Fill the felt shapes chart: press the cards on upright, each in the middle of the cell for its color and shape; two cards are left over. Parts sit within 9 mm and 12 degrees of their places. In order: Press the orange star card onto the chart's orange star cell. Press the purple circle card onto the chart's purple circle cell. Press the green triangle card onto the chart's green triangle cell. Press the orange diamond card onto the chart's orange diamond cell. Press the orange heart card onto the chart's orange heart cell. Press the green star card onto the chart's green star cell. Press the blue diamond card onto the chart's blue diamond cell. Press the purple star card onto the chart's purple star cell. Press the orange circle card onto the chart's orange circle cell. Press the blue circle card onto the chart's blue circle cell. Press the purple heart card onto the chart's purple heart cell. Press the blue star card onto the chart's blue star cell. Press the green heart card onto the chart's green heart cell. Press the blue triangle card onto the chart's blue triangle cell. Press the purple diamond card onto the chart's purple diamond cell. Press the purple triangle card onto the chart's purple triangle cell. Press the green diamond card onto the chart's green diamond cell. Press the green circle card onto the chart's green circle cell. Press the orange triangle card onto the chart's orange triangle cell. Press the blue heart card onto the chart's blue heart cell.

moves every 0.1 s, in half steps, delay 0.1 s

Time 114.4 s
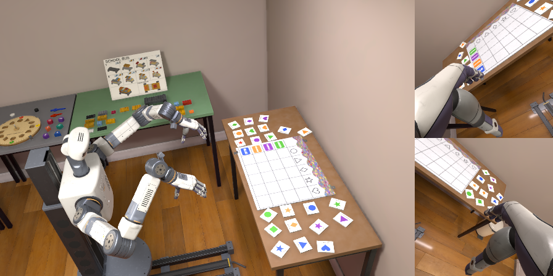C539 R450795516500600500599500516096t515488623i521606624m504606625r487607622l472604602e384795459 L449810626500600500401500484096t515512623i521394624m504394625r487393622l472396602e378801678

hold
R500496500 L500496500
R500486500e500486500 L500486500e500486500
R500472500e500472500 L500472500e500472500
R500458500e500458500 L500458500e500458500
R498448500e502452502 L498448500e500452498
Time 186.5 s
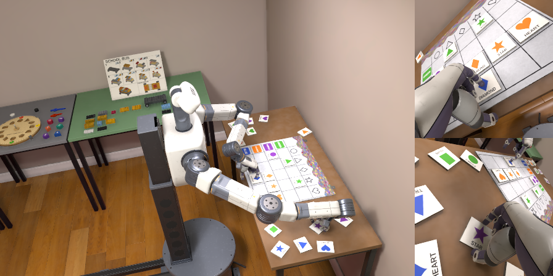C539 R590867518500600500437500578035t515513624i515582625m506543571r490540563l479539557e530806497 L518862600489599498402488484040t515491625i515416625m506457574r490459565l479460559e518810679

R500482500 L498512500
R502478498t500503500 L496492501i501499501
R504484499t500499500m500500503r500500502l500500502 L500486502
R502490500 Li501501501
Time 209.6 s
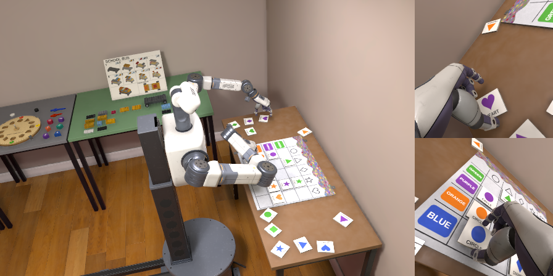C539 R521861640500600500599500516033t515513625i515579626m506543571r490540563l478539557e533820562 L552859734499600500403499524051t515498625i515408626m506456574r490460566l478461559e451790734

R500522498 L503528513
R500510498 L501514504
hold
R500502498500500500500
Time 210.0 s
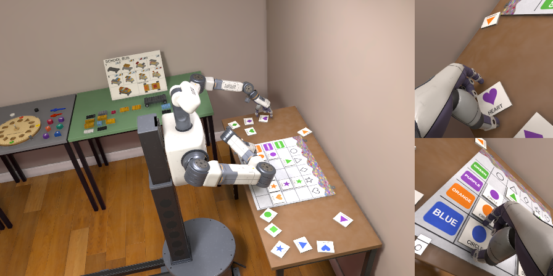C539 R520865641500600500599500516034t514513625i515580626m506543571r490540563l478539557e532822562 L553864737500600500403500526051t515498625i515408626m506456574r490460566l478461559e454791734

hold
Rt500502500i500499500 L500508500t500490500i500510500
Rt499500500i499500500 L498522500
Rt500498500i500502500 L498526500t500491500i500509500
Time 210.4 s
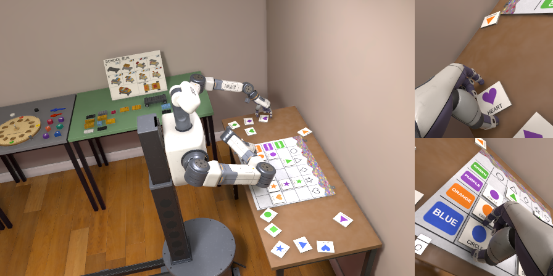C539 R520865641500600500599500516034t514513625i515580626m506543571r490540563l478539557e532822562 L553865737500600500403500526043t515493625i515414626m506456574r490460566l478461559e454791734

R502500498t500496500i500504500 L500518500t500499500i500500499m500500499r500500499
R500494500t500497500 Lt500498500i500502500m500500501r500499500
R496484499500500502500t500499500 Lt500502500i500501500
R482482500498500508500 L500508502t500499500i500503500m500500499r500500499
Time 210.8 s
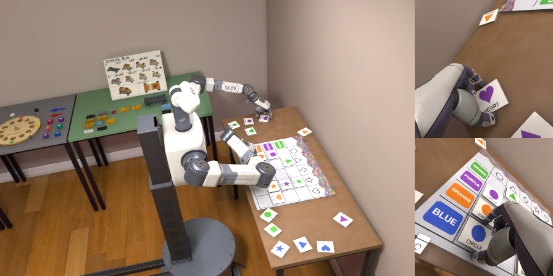C539 R520864641500600500599500516038t514510625i515582626m506543571r490540563l478539557e532822562 L553867737500600500403500526037t515489625i515418625m506456574r490460566l478461559e455792734

R462486498498500516500i500501500m500500501r500500501l500500501e498502510 Li500503500r500500498l501500499
R453494498498500520500t501500500m500500502r500500502e499498512 L498508502m500500497l501499498
R464500498496500516500m500500502l501500502e502492511 Lr500500498
R480514500m500500502e501494504 Lt500498500i500503500
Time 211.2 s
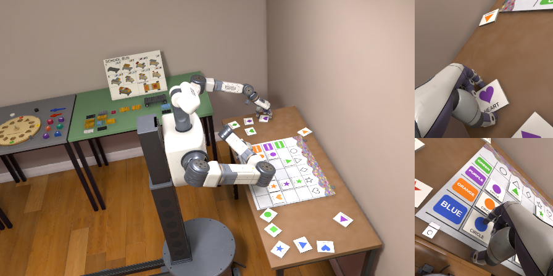C539 R513862640490600499598510516039t514510625i515584626m506543572r490540565l478539558e532822564 L553867737500600500403500526037t515490625i515419626m506456572r490459564l479460558e455792734

R492534500499500504500r500500501 L498510502
R500524500
R498502500 L500508502
R500488500
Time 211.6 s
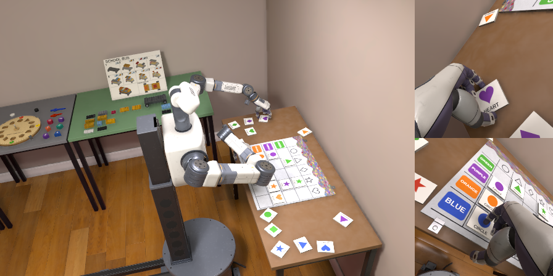C539 R511863640490599500598510516039t515510625i515584625m506543574r490540566l479539559e532821564 L553867737501600500403500526036t514489625i515420626m506456571r490460563l479460557e455792734

R502488500
hold
hold
hold
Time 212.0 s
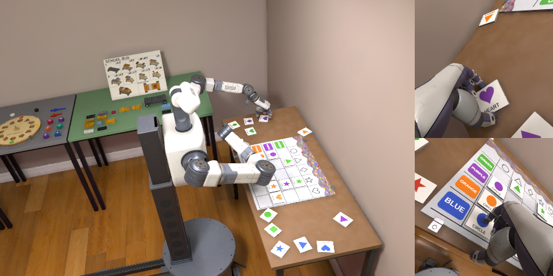C539 R511861640488599498598512516039t515510625i515584626m506543574r490540566l479539559e532821565 L553867737500600500403500526036t515489625i515421625m506456571r490460563l479460557e455792734

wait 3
R502500502
hold
Lt501497500i500502500m500500499
hold
hold
R504490491500490500500t501492500i500508500 L498504502
R507480477500480498500e522476468 L498502502
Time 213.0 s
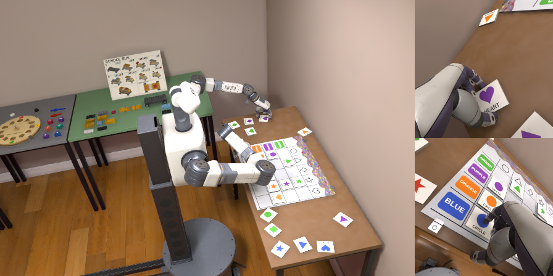C539 R511861640488599498598512516040t515509625i515584626m506543574r490540566l479539559e532820565 L553867737500600500403500526036t515489625i515421626m506456570r490460563l479460557e455792734

R512476456500470498500e537450443 L500496502
R516482438500466498500e541442419 L500488498
R519488424500464500500e533454399 L502472484500498500500i500503500
R519494416500464500500e522470384 L502460464500496500500t500497500
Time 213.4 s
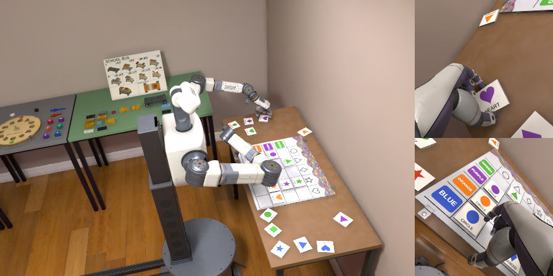C539 R514857631490599496593511535051t516502625i515592626m506543574r490540566l479539559e538813555 L553866737500600500403500526035t515489625i515421626m506456570r490460563l479460557e454792734

R518498410500464498500 L504458435500494500500
R520500410500464498500 L507466413500492500500
R520500410500464498500e486492364 L509478395500492500500e506486501
R522500413500464498500e476486359 L510488383500492500500e516488500
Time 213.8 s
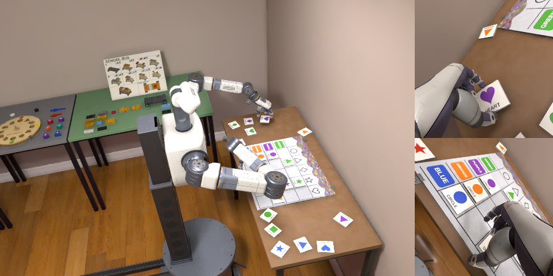C539 R517856614492600494582510557051t516502625i515592626m506543574r490540566l479539559e541808531 L554858724500600500402500522035t515488625i515421626m506456570r490460563l479460557e452790734

R520500412502464498500 L509496377500492500500e528492496
R522500411502462500500 L510500375498490500500e539500492
R520500410500462500500 L509500377498490500500e547500490
R520502410500464500500 L509500377498492500500
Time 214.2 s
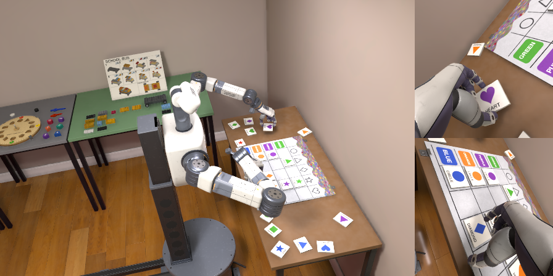C539 R522856596494600494565509576051t516502625i515592626m506543574r490540566l479539559e535804504 L556857700500600500401500516035t515488625i515421626m506456570r490460563l479460557e456788733

R518502412500464498500 L511500377500492500500
R518502410502464500500 L511502377500492502500
R518500412502462500500 L511502377500490502500
R518500410502462500500 L509500377498490500500e586510462
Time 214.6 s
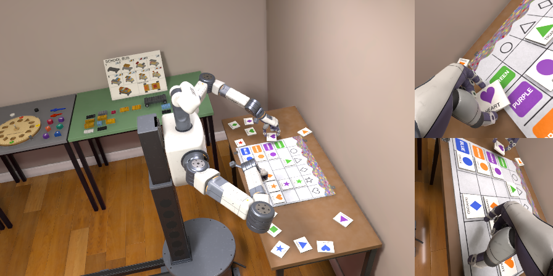C539 R525856579496600493545508589051t516502625i515592626m506543574r490540566l479539559e520797480 L558857676500600500401500511035t515488625i515421626m506456570r490460563l479460557e468789730

R518500410502462498500 L510500375500492500500e592506455
R518500410502464498500 L510498375500492500500e594508447
R518500410502464498500 L510500375500492500500e596510438
R518500412502462500500 L509500377500492500500
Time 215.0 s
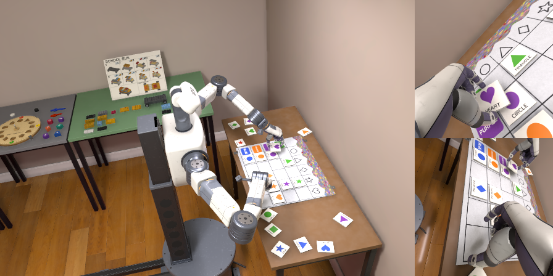C539 R529856562499600494522506597051t516502625i515592626m506543574r490540566l479539559e502791465 L560857652500600500400500505035t515488625i515421626m506456570r490460563l479460557e486791722

R516502411500462500500 L511502379500492500500t499497500i500503500
R516500411500462500500 L511500379500492500500
R516500411502462500500 L509500377500492500500e584512402
R516500411504460501500 L509500377500492500500e577510396
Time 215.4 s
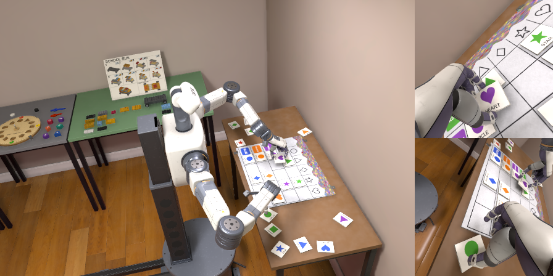C539 R532856544500600495498505600051t516502625i515592626m506543574r490540566l479539559e489790459 L562857629500600500400500500034t515488625i515422626m506456570r490460563l479460557e503794707

R518500410502462500500 L510500375500492500500e570508391
R518500410502462500500 L510502375498492500500e560512387
R518500412502462500500 L511500377500492500500
R518500412502462500500 L511500379500492498500
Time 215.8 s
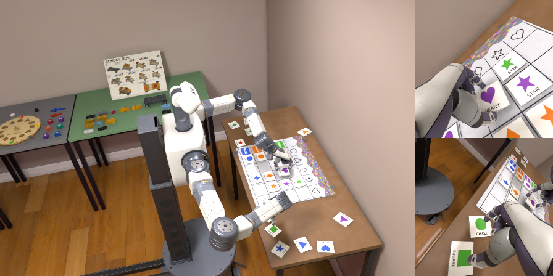C539 R535856527501600497473503596051t516502625i515592626m506543574r490540566l479539559e484789457 L564858604500600500400500494034t514488625i515422626m506456570r490460563l479460557e517796686

R516500411500462500500 L509502377500492498500
R516502411500464500500 L509504379500492500500
R518504410500464500500 L508506391500492500500e511528388
R518508412500462502500 L507510407498492500500e499546403
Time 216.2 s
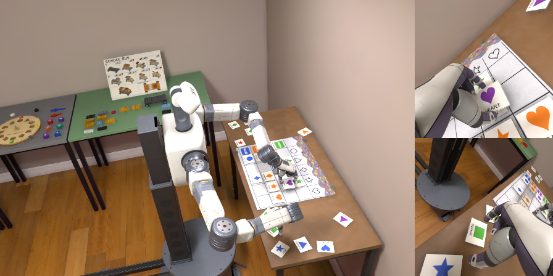C539 R539856509501600499450502586051t516502625i515592626m506543574r490540566l479539559e483789457 L566858581500600501401500488034t514488625i515422626m506456570r490460563l479460557e524799662

R516512422500462502500 L505518433498494498500e491554430
R513520435500466502500 L505524458500494498500e490540453
R511530453500472500500 L502528480
R507538469500478500500 L501530494
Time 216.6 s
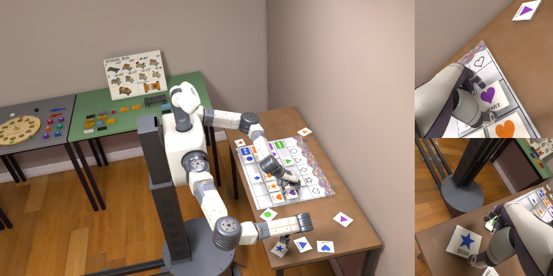C539 R541859495500600500431500572051t516502625i515592626m506543574r490540566l479539559e487789458 L567861569500600501401500484034t514488625i515422626m506456570r490460563l479460557e523808647

R504528484500486500500 L500522500498500500500
hold
hold
hold
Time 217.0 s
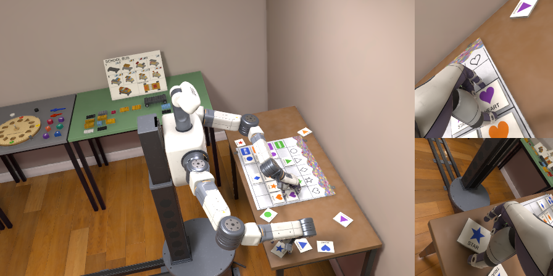C539 R542864492500600500425500566051t516502625i515592626m506543574r490540566l479539559e490790459 L567865568500600500401500484035t514488625i515421626m506456570r490460563l479460557e523810646

hold
R500516502t500504500i500495500 Lt500498500i500502500
R498528502t500510500i500489500 Lt500499500i500501500
R498526502 Lt500501500i500499500
R500512500t499500500i500499500 L500496500t500504500i500497500
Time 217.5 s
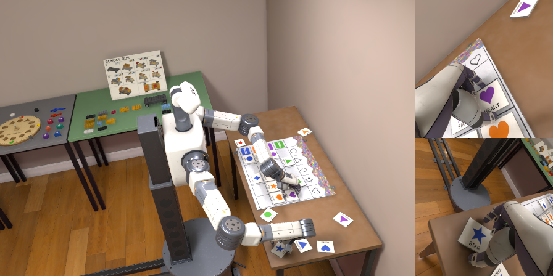C539 R542866492500600500425500566044t516506625i515586626m506543574r490540566l479539559e490791460 L567865568500600500401500484035t515488625i515421626m506456570r490460563l479460557e523810646

Rt499500500i500499500m500500499r500500499l500500499 L496488499500500502500i500496500
Ri500499500m500500498r500501498l500500498 L490482498501500504500
L473484494499500512500t500504500i500499500
R500508498t500501500m500500498 L456490488498500518500t500499500i500498500m500500502r500500501l500500501
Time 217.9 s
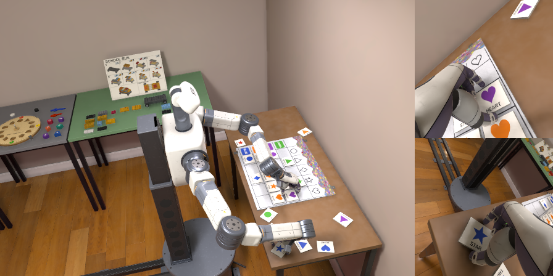C539 R542867492500600500425500566041t516508625i515584626m506543573r490540565l479539558e491791460 L566863568499600500401499484039t515491625i515417626m506456570r490460563l479460557e523809646

L459500489496500518500m500500503r500500502
L473506492497500512500i500499500l500500502
L488524497m500500502r500500502
R500510498 L497534497l500501501
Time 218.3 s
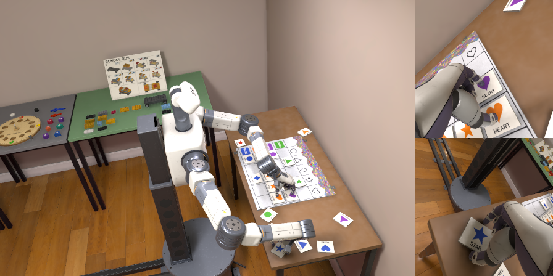C539 R542867492500600500425500566041t516508625i515584625m506543571r490541564l479539558e491791460 L558862567489599498402489484040t515491625i515416626m506456573r490460565l479460558e522811646

L498514500
R502508498i500498500r500500499 L498492500501502506500i501500500e504488501
Rt499502500 L502488500
hold
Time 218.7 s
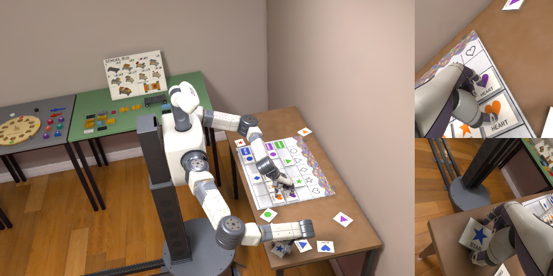C539 R541867492500600500425500566040t516509625i515584625m506543571r490541564l479539558e491791460 L557862566490599498402490484040t515490625i515415626m506457574r490460566l479461559e522811646

hold
hold
hold
R500504498
R500502498
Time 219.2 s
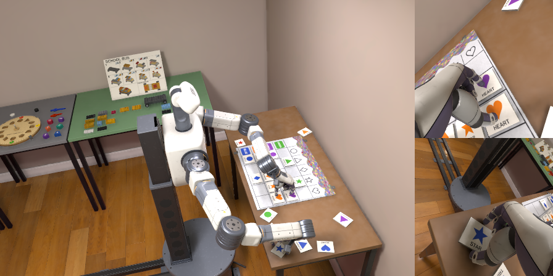C539 R542867492500600500425500566039t516509625i515584625m506543571r490541563l479539557e490791460 L557861566488599498402488485039t515490625i515416625m506457574r490460566l479461559e523810646

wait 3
Ri500497500
L500500500
Rt500501500
hold
hold
Rt500502500
R500500498
hold
Ri500498500
R500500500t500502500i500498500
hold
Ri500498500
Ri500497500
hold
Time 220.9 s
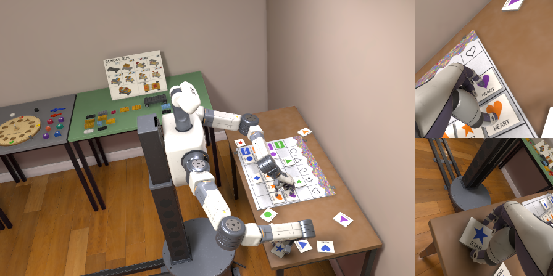C539 R542867492500600500425500566035t515512625i515580625m506543571r490541563l479539557e490791460 L558861566488599498402488485039t515490625i515416625m506457574r490460566l479461559e523810646

hold
Rt500502500
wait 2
R500494500 L498488510t500507500i500492500
R500488500500502500500 L495478523500498498500
R500472508500512500500 L492476543
R502462519500522500500 L487482559500498498500
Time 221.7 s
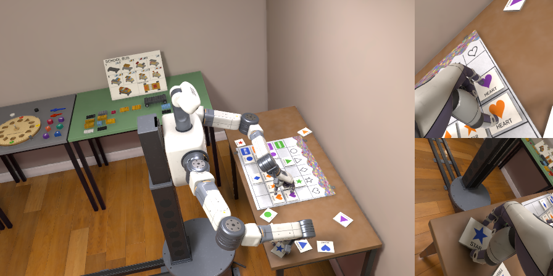C539 R542866492500600500425500567035t515512625i515580625m506543571r490541563l479539557e490791459 L557859568488599498402488484047t515495625i515410626m506457574r490460566l479461559e523809648

R501460531500532500500 L485488575
R501466543500538500500 L483494582500498498500e492498580
R498478553500542498500 L483498584e489494584
R499488559502542498500 L481500584
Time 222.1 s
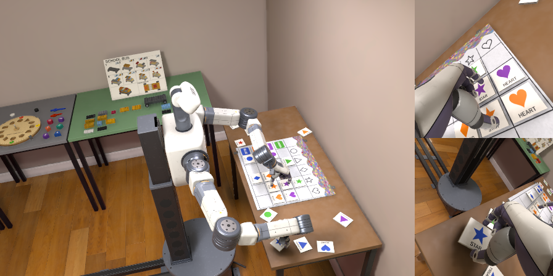C539 R542859497500600500439500579035t515512625i515580625m506543571r490541563l479539557e486789458 L555856582490599498402490483050t515497625i515409625m506457574r490460566l479461559e522809661

R497496561502542498500 L481500584502500498500
R496500563502540498500 L483500584
R496502563500540498500 L483500584500498498500
R499502561500542498500 L483500584e465496580
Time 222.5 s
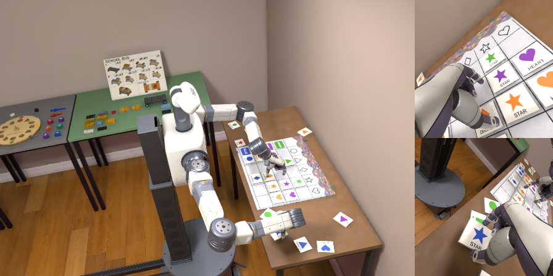C539 R541857509501600500464500593035t515512625i515580625m506543571r490541563l479539557e482789457 L551856598491600498402491483050t515497625i515409625m506457574r490460566l479461559e519808677

R499500561500542498500 L483502584500498498500e464488580
R497500561500542498500 L483502584
R497500561500540498500 L481500584
R497500561500540498500 L483498582500498498500
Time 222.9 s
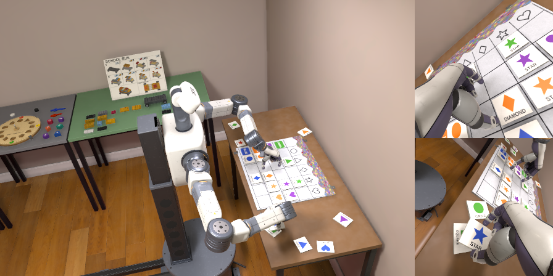C539 R541857521502600499491501600035t515512625i515580625m506543571r490541563l479539557e479788456 L548857615493600498402492481050t515497625i515408625m506457574r490460566l479461559e511807693

R498500563500542498500 L483500584
R498500563500542498500 L483502584
R498500563500542498500 L481500586e436482567
R496500563500542498500 L481500586500498498500e432478565
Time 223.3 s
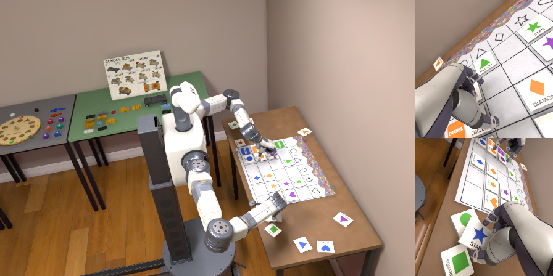C539 R541858533503600498519501598035t515512625i515580625m506543571r490541563l479539557e480789456 L544856631494600498402493480050t515497625i515408625m506457574r490460566l479461559e500806708

R496500563502542500500 L483500584
R497500561500542500500e541502511 L483500584500498498500
R498500563500542498500e551502518 L483500584
R498498563500542498500 L483500584502498498500
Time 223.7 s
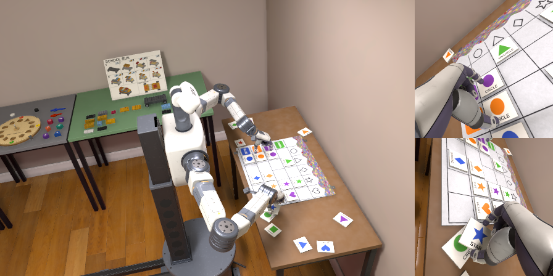C539 R540858545503600498545501589035t515512625i515580625m506543571r490541563l479539557e485790458 L541856647495600498402495479050t515497625i515408625m506457574r490460566l479461559e486802720

R499500561500542498500 L483502584
R500500562500542498500 L483500584500498498500
R500500562498542498500 L481500584
R500500564498542500500 L481500584500498498500
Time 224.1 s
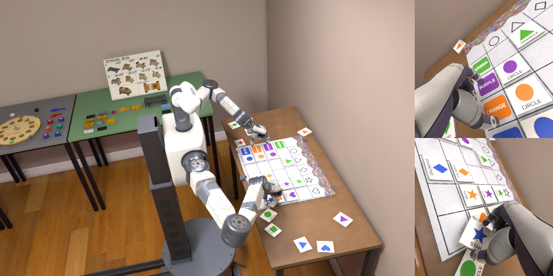C539 R540858557503600496567500574035t515512625i515580625m506543571r490541563l479539557e497792463 L538856664496600499402496478050t515497625i515408625m506457574r490460566l479461559e470799729

R498500563500542500500 L483500584501498496500
R498500563500544500500e593530580 L483500584
R490502561498542498500e590532590 L483500584
R481504559498542498500e584536599 L483500584500500498500
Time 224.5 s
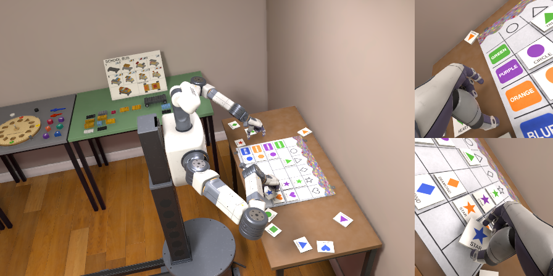C539 R539858569502600495585501552035t515512625i515580625m506543571r490541563l479539557e515798475 L534857680498600499403498477050t515497625i515408625m506457574r490460566l479461559e453794734

R470508551498540500500e570540598 L483504584500498498500
R466510542498540500500 L483506584
R463516527498532500500 L483512574500498498500
R465522517500524500500 L486518562
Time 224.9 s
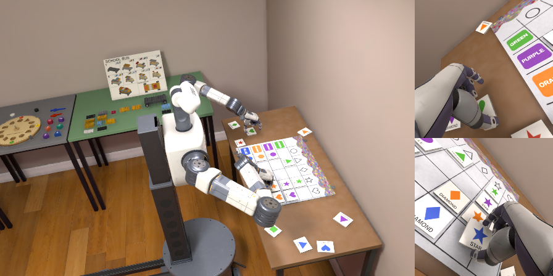C539 R534859579502600494596500527035t515512625i515580625m506543571r490541563l479539557e529805494 L531857697499600499403499477050t515497625i515408625m506457574r490460566l479461559e438790735

R478528505500514500500 L490530543
R491532502 L493536529500500498500
R500522500 L496530516
hold
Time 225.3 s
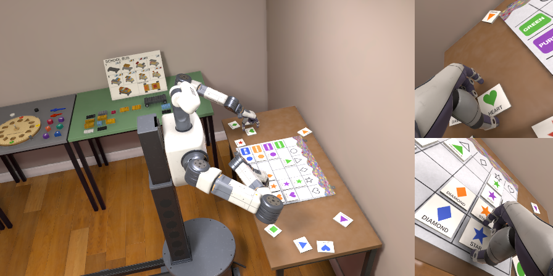C539 R530864582501600494599500515035t515512625i515580625m506543571r490541563l479539557e531812502 L529862706500600499403500476050t515497625i515408625m506457574r490460566l479461559e433789734

R500502500
Rt500503500
hold
Rt500501500i500499500 L500506498t500490500i500511500
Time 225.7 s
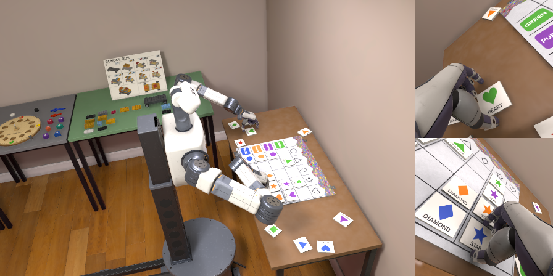C539 R530865582501600494599500516035t515512625i515580625m506543571r490541563l479539557e531813502 L529864707500600500403500476050t515497625i515408625m506457574r490460566l479461559e433789734

Rt500499500i500501500 L501518496
Rt500498500i500502500 L499522496t500499500i500499500
R500498500t500498500i500503500 Lt500500499i500501500m500500499r500500499l500500499
R502492500 L500504500t500499500i500503500m500500501r499500500l501500500
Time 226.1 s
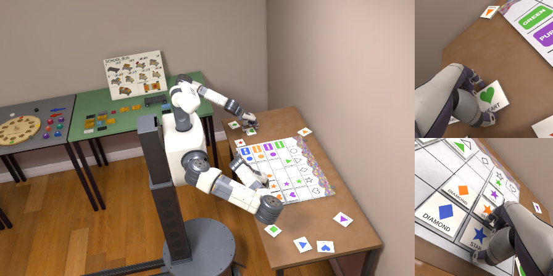C539 R530865582501600494599500516036t515510625i515580625m506543571r490541563l479539557e531813502 L529866707500600500403500476038t515490625i515417626m506457574r490460566l479461559e434789735

R506482501500500498500 Li500504500
R518480504500500492500t500501500 Lt500498500m500500501
R537486508502500484500i500502500m500500501r500500501e507486504 Lt500498500i500501500m500500498r500500499l500500499
R545496510502500482500m500500502r500500502l500500501e505490503 Lm500500497r501500498
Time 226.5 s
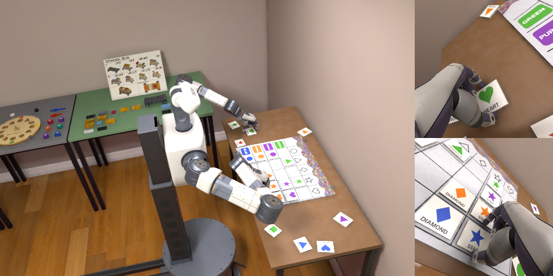C539 R531862582503600494599498516038t515510625i515583625m506543571r490541563l479539557e531812502 L528867707500600500403500476037t515489625i515418626m506457575r490460566l479461559e434789735

R535502508503500486500t500500499m500500502l500500502e502494500 Lt500498500i500502500l500499498
R518514504502498490500m500500502r500500502 L500502500m500500498
R508532502t500499500 L500504500r500500499
R502524500 Lt500498500
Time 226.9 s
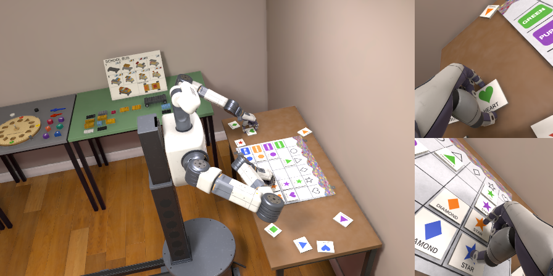C539 R538862583513599495598488516038t515510624i515584625m506543573r490541565l478539559e532810502 L529867707500600500403500476036t515488625i515418626m506457572r490460564l479460557e434789734

R500502498 L502502500t500498500i500503500
R503490497t503499501
hold
R498492500 Li501501500
